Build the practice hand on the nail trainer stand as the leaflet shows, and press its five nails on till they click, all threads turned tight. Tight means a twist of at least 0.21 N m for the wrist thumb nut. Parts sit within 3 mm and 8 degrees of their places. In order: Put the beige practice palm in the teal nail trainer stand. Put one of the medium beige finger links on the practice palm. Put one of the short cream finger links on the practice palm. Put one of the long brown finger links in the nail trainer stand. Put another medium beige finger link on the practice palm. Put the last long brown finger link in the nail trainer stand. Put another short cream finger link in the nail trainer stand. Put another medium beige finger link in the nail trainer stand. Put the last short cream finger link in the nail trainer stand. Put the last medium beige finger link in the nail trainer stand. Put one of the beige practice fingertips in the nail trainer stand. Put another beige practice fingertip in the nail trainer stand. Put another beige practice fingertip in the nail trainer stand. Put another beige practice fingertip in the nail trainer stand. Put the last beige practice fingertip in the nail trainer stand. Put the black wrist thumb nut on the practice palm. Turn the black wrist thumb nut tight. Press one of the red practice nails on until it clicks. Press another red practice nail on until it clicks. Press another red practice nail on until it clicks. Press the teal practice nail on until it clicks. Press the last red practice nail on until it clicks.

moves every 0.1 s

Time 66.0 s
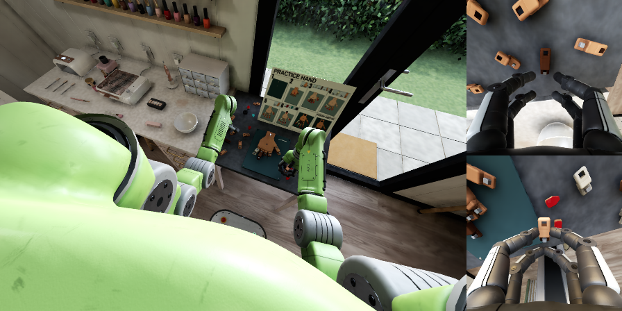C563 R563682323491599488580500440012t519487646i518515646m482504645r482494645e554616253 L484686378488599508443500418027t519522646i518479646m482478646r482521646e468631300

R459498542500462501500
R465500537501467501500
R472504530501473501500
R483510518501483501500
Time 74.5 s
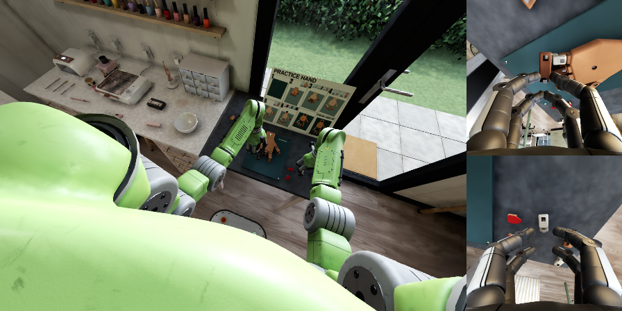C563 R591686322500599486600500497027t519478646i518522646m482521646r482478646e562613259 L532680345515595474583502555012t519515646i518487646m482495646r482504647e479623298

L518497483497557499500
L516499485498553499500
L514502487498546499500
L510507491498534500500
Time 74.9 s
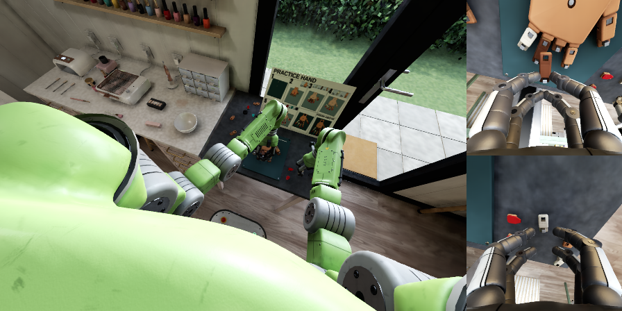C563 R591686321500599486600500497027t519478646i518522646m482521646r482478646e562613259 L538679339493594466599502484012t519515646i518487646m482495646r482504647e491614303

L505512495499520500500
L502512498500509500500
L500507499
hold
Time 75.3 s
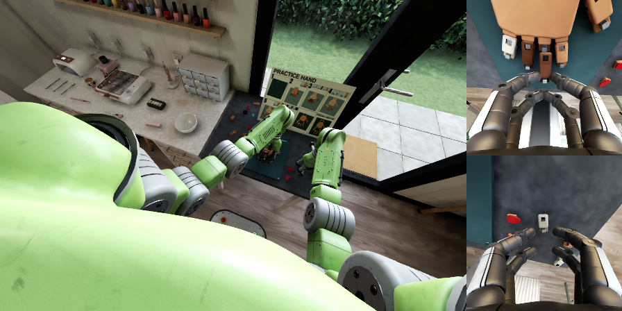C563 R591686321499599486600500497027t519478646i518522646m482521646r482478646e562613259 L540684338486593467594502465012t519515646i518487646m482495646r482504647e495613304

L499499499501499499500
hold
hold
hold
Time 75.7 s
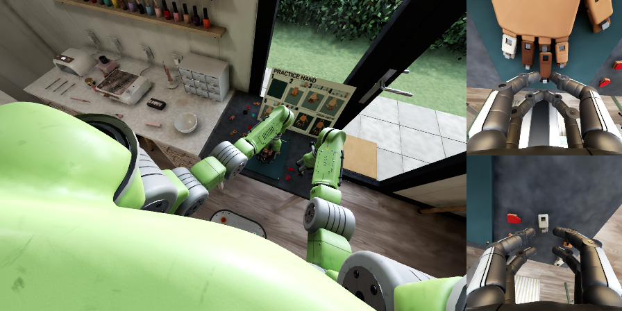C563 R591686321499599486600500497027t519478646i518522646m482521646r482478646e562613259 L540684338487594468594502466012t519515646i518487646m482495646r482504647e495613304

L499502501502500499500
L499504502504500498500
L499505502
L500503501502500499500
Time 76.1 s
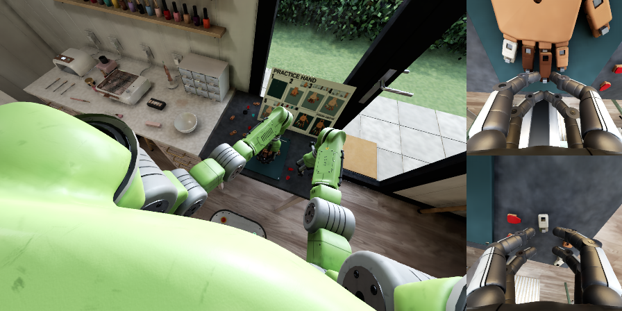C563 R591686321499599486600500497027t519478646i518522646m482521646r482478646e562613259 L540686339488595471594501466012t519515646i518487646m482495646r482504647e494615302

L500502501
L500501501
L499501501e502495503
L498501501
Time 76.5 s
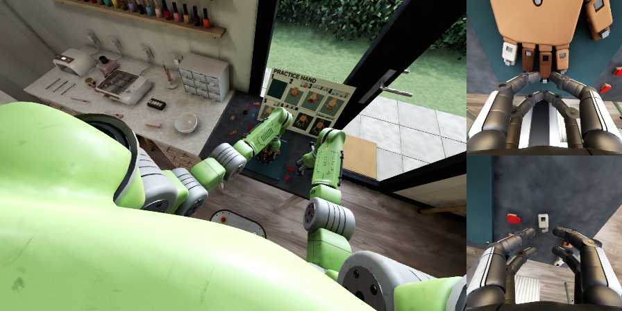C563 R591687321499599486600500497027t519478646i518522646m482521646r482478646e562613259 L540687339488595472594501466012t519515646i518487646m482495646r482504647e494615303

L498500500
L499501499
hold
hold
hold
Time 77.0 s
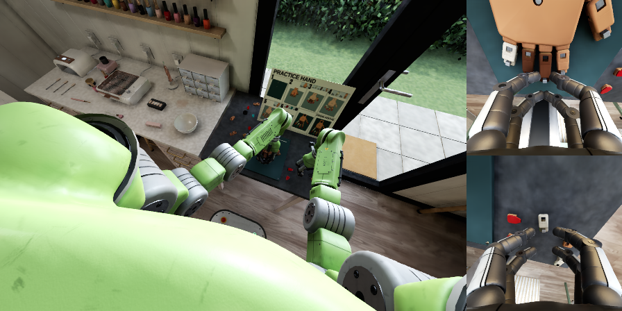C563 R591687321499599486600500497027t519478646i518522646m482521646r482478646e562613259 L540688339488595472594501466012t519514646i518487646m482495646r482504647e494615303

L499500500500500501500
L499501500499501501500t500484493i500522489m500525486r500475485
Lt500494498i500508497m500509496r500491496
Lt500501500i500499500m500499500r500501500
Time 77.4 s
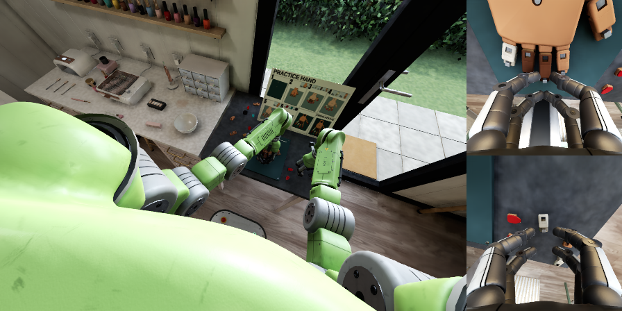C563 R591687322499599486600500497027t519478646i518522646m482521646r482478646e562613259 L540688340487595471594502465013t519515646i518486646m482494647r482505647e495615304

Lt500501500i500499500r500501500
Lt500502500i500499500m500499500r500501500
Lt500502500i500498500m500498500r500502500
Lt500505499i500494500m500494499r500506499
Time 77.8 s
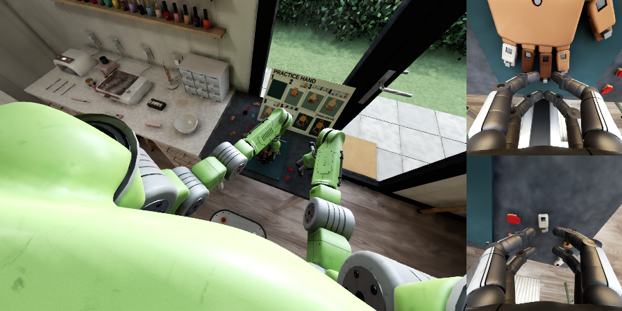C563 R591687322499599486600500497027t519478646i518522646m482521646r482478646e562613259 L540688340487595471594502465017t519518646i518485646m482492647r482507647e495614304

Lt500505500i500492501m500489500r500511500
Li500492501r500511500
Li500492501m500494500
L499500499
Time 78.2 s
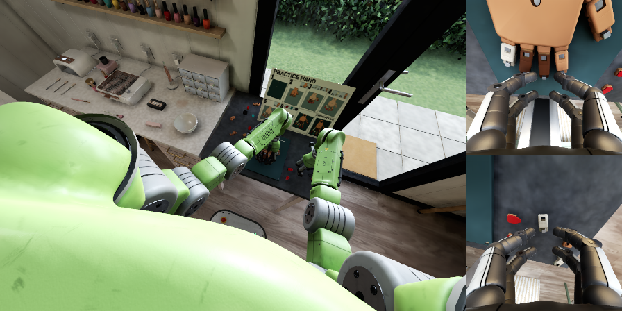C563 R591687322499599486600500497027t519478646i518522646m482521646r482478646e562613259 L540688340487595471594502465026t519522646i518480645m482482647r482518647e495614304

Li500493502
L499499499i500493502
L498496499t500501500
L498495500i500493502
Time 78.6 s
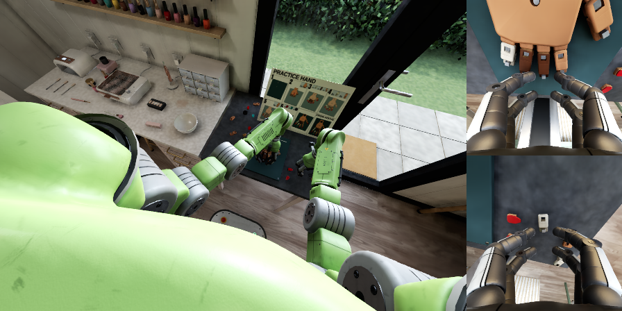C563 R591687321499599486600500497027t519478646i518522646m482521646r482478646e562613259 L540687340487595471594502465030t519523646i518477646m482481646r482519647e495614304

L499496500t500499500i500495502
Lt500497500
Lt500496500i500502500
L499499499i500504499
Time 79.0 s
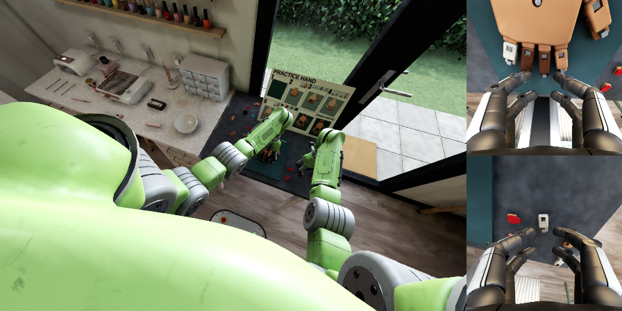C563 R591687321499599486600500497027t519478646i518522646m482521646r482478646e562613259 L540687340487595471594502465032t519520646i518473648m482481646r482519647e495614304

R499501499 L499499499500498500500t500501500i500502499m500497500r500502499
R499507499 L496497499501490500500i500502499
R499513499t500502500i500498500m500498500r500502500 L493496498501479500500i500502499r500502500
R498514499t500504500i500496500m500496500r500504500 L490495498502469499500i500503500
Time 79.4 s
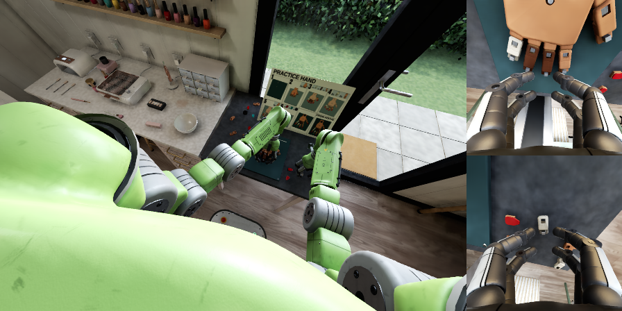C563 R591690321499599486600500498027t519479646i518521646m482521646r482478646e562614260 L539686339491595470598502479029t519521646i518476647m482479647r482521646e492616302

R498511500t500504500 L488495499503461499500i500502500
R499506499t500504500i500496500m500496500r500504500 L484494500503453500500
Rt500504500i500496500m500496500r500504500 L481494501503448501500
Rt500504500i500496500m500496500r500504500 L477494504503446501500
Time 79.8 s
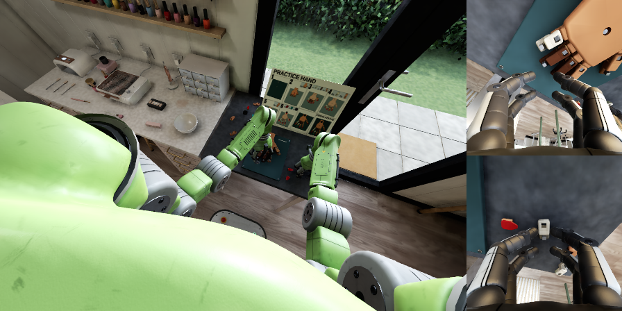C563 R591693321499599486600500498017t519484646i518517646m482516646r482483646e562616260 L534684340510596475591501541027t519521646i518478647m482478647r482522647e480624294

R499499499500499500500t500504500i500496500m500496500r500504500 L473495507503445502500
Rt500499500i500501500m500496500r500504500 L468496510502445503500
Rm500496501r500504501 L462497513502446503500
Rm500496501r500504501 L455498516501446504500
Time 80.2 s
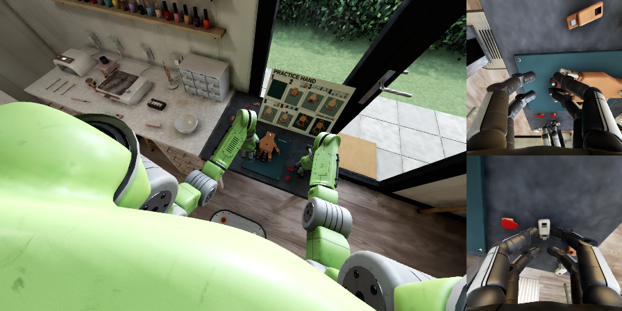C563 R591693321499599486600500498017t519484647i518517647m482512646r482488647e562616260 L522682345520598492536501593027t519521646i518478647m482478647r482522647e469631285

Rm500495500r500505500 L449500518500445504500
Rm500494500r500506500 L445500520500447504500
Rt500504499i500495499m500494498r500506498 L445501519500450504500
Rt500513495i500482493m500483491r500517491 L450504517499456504500
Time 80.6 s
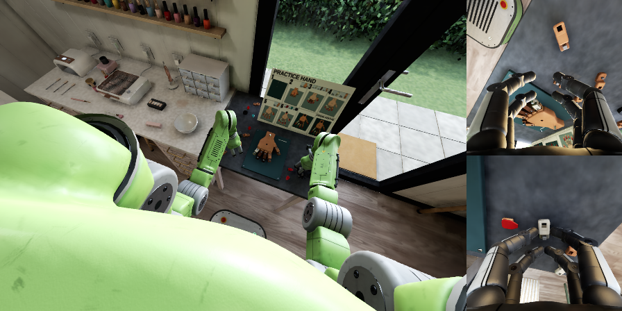C563 R591693321499599486600500498017t519484647i518517646m482507647r482493647e562616260 L500682353517598506463501593027t519521646i518478647m482478647r482522647e463634278

Rt500502500i500499500m500497499r500503499 L459507514499464504500
Rt500507497i500489496m500488495r500512495 L473511509499477503500
Rt500515493i500478490m500477487r500524487 L487513504500489502500
Rt500522489i500469483m500469480r500532480 L496510501500496501500
